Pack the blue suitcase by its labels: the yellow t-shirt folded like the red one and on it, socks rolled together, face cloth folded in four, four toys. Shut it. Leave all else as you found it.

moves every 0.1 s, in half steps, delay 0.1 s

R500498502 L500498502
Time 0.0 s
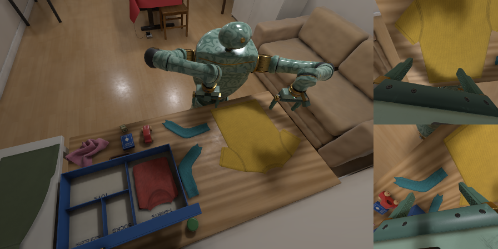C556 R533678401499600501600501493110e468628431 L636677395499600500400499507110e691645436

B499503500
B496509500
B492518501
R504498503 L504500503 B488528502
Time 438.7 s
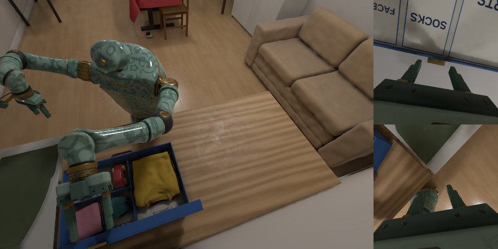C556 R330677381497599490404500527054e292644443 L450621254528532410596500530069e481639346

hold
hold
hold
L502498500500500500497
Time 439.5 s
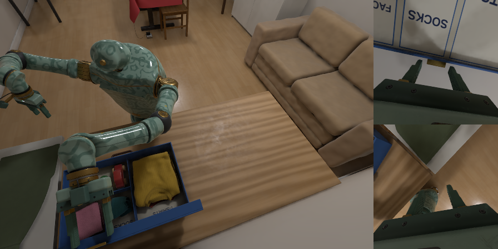C556 R330677381497599490404500527054e292644443 L451622251528533410595500530066e480639346

L504502491500500500497
L503502492
L503502492
L504502491
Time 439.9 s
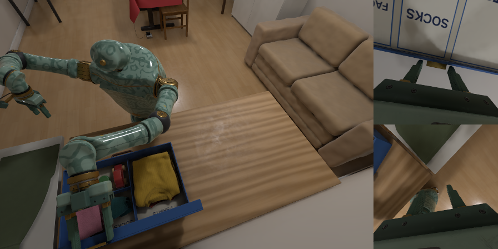C556 R330677381497599490404500527054e292644443 L451622249528533410595500530063e479639346

L504502491
L503502492500502500497
L503500492
L503500494500500500500
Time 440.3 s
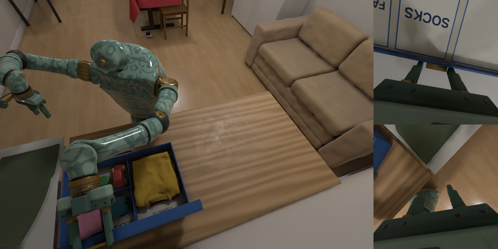C556 R330677381497599490404500527054e292644443 L452623247527533410596500529060e478639346

L501500496
hold
hold
L502498502
hold
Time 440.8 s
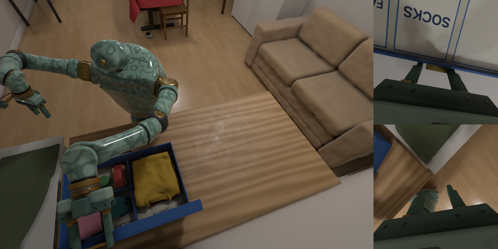C556 R330677381497599490404500527054e292644443 L452624246527533410596500529060e477639346

L502498502500500500496
hold
hold
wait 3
L502498502500500500496
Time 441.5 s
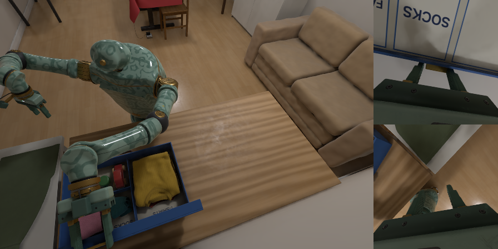C556 R330677381497599490404500527054e292644443 L452624246527533410596500529056e477639346

hold
L500498502500500500496
hold
L500498502500500500496
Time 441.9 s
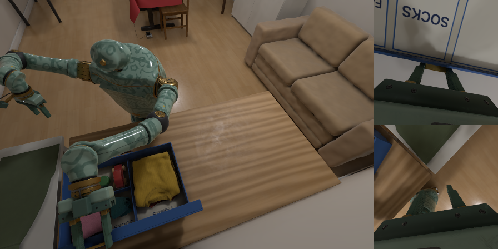C556 R330677381497599490404500527054e292644443 L452624246528533410596500529050e477639346

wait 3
L497496508
L493496515
L491494525
L490494531502500500500
L488494532
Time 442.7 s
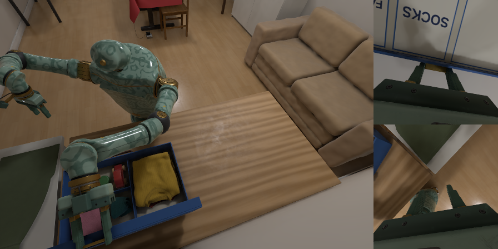C556 R330677381497599490404500527054e292644443 L452623248528533410596500530050e479639345

L488494532504500501500
L488494532
L488494532
L488494532502500500500
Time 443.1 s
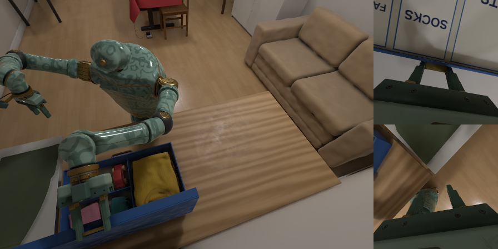C556 R330677381497599490404500527054e292644443 L450623255528535410595500530050e482640345

L488496532e511492504
L490496535e512492502
L490496535502502500500e508498499
L490496533504502501500
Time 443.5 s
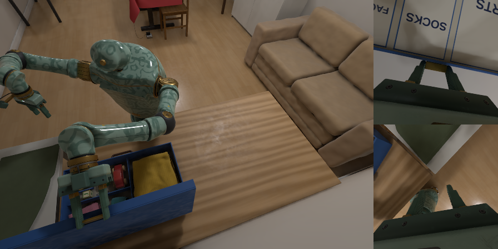C556 R330677381497599490404500527054e292644443 L448623261528535411595500530050e484639345

L488496532
L490498535504500501500
L490498535
L490498535504500501500
